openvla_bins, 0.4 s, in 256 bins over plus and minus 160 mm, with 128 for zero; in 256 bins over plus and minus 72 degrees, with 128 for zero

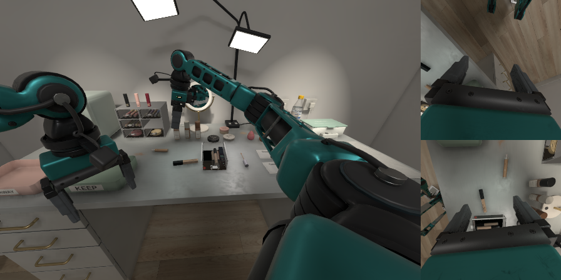R -140 -84 561, -25 81 54, -19 -58 79, 94. L -224 120 298, 0 88 48, -66 36 -66, 94. Camera 405, 0 -88 -48

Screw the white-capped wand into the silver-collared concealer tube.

120 133 136 128 129 130 146 129 124 132 129 117 119 146
